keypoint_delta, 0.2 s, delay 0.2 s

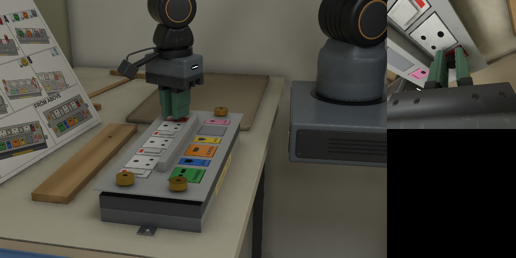R -37 306 924, 1 100 0, -78 1 62, 15. Base. Camera 381, 0 35 94, 100 1 0

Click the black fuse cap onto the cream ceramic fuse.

R500506500489500510512500491 B500500500
